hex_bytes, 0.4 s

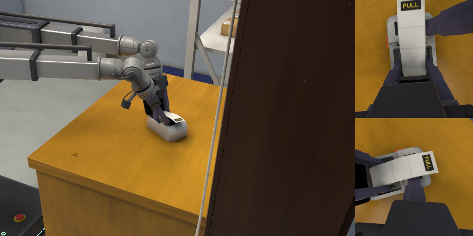R 14 724 1156, 48 86 18, 36 0 -93, 0. L -1 740 1221, 25 92 -29, -75 0 -66, 42. Camera 795, 4 52 85, 100 -7 0

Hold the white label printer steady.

800800800800800800FFF7FC7FF8378157628059CC
